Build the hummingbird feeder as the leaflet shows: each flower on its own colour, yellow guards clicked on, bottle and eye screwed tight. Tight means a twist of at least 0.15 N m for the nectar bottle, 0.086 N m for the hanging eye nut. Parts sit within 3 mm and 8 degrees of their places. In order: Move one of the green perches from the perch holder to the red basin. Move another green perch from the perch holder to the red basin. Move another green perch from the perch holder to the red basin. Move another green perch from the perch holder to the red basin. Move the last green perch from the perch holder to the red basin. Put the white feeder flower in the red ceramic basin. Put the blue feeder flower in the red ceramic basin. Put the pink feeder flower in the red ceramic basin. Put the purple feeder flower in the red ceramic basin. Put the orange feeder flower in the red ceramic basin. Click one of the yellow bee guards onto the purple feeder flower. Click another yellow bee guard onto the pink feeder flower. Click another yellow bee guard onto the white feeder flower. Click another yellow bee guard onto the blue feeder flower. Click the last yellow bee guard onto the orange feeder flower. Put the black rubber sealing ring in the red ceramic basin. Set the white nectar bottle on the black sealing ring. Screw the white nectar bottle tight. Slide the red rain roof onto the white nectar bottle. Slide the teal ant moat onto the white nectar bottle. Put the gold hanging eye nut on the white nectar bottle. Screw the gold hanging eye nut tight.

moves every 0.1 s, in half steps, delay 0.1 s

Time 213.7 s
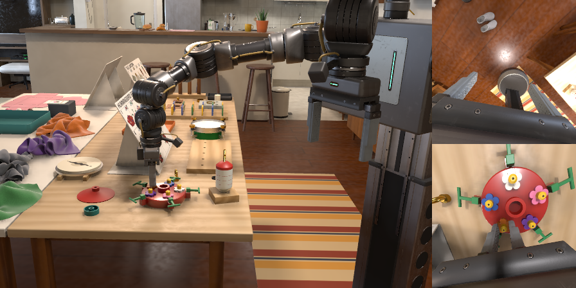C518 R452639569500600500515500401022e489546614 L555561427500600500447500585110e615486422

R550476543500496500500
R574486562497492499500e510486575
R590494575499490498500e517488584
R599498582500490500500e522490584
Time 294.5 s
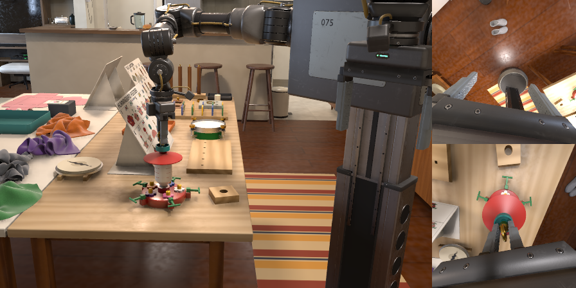C518 R461602563500600500530500405019e466515621 L561546396500600500431500572110e623472402

hold
hold
hold
hold
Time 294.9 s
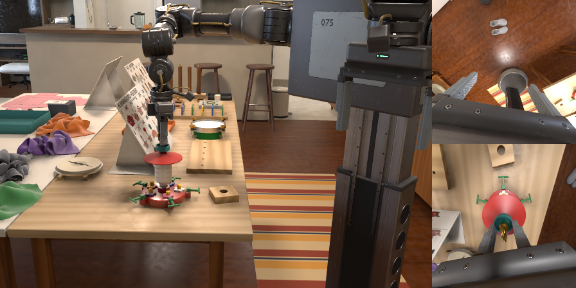C518 R462602563500600500528500404046e466515621 L561546396500600500431500572110e623472402

hold
R501500502500492500500
R501500502500452500500
R502500503500406500500
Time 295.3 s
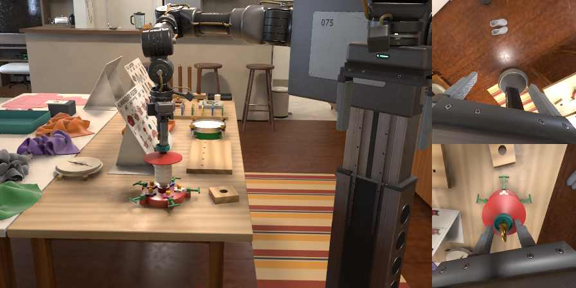C518 R461602563500600500540500408046e466515621 L561546396500600500431500572110e623472402

R504500503500380500500
R503500501500374500500e491492489
R503500501500372500500
R501500502500372500500
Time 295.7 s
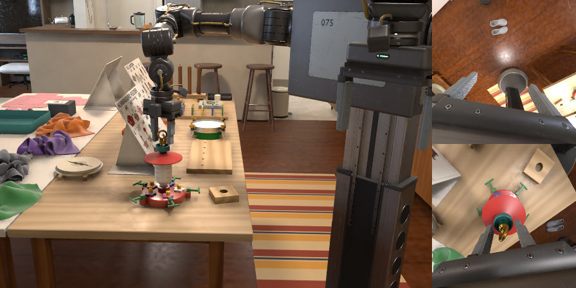C518 R462602563500600500596500471046e466515621 L561546396500600500431500572110e623472402

R501502502500374500500
R501502502500374500500
R503502501500374500500
R504502503500374500500e491494489
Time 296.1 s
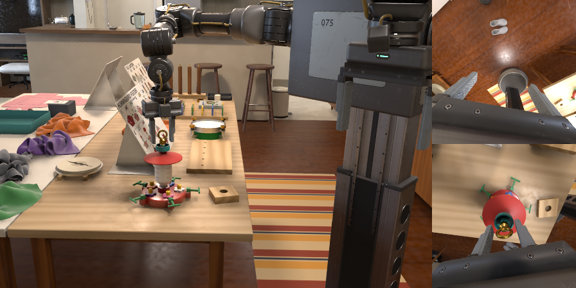C518 R462602563500600500583500556046e466515621 L561546396500600500431500572110e623472402

R503500501498374501500
R501500502499372503500
R501500502501374502500
R501500502500374500500
